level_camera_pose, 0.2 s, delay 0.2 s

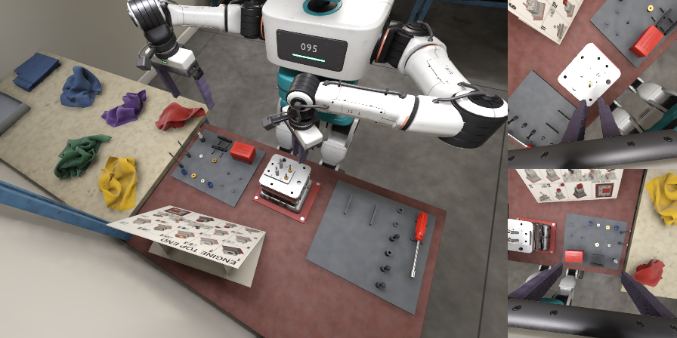R -272 508 536, 0 100 0, -88 0 48, 128. L 48 631 373, -1 100 0, -39 0 92, 24. Base. Camera 866, -13 88 47, 99 15 0
R432627384500600500412500548128 L512658343499600500461500592024 B500500500

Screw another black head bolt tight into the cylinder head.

L532666329500600500413500550024
